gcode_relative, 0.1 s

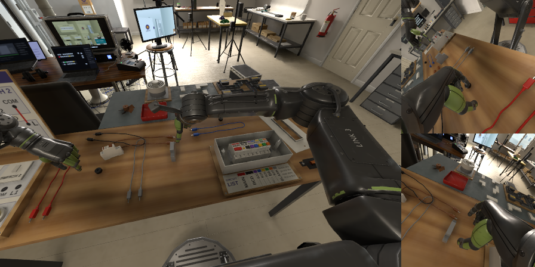R 509 16 150, -1 25 -97, 100 -4 -2, 43, tips 15 7 124, 15 86 125, 7 44 74, -10 40 66, -21 39 59. L 457 430 76, 0 1 -100, 25 97 1, 28, tips 15 -17 124, 15 -77 125, 6 -44 74, -10 -40 66, -21 -39 60. Camera 103 -10 562, 68 -11 -73, -16 -99 0

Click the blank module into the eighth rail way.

T1 G91 G1 X1.1 Y12.0 Z-7.3 A0.1 B-0.1 C-0.3 S42.7
T2 G91 G1 X0.0 Y0.0 Z0.0 A0.0 B0.0 C0.0 S28.7
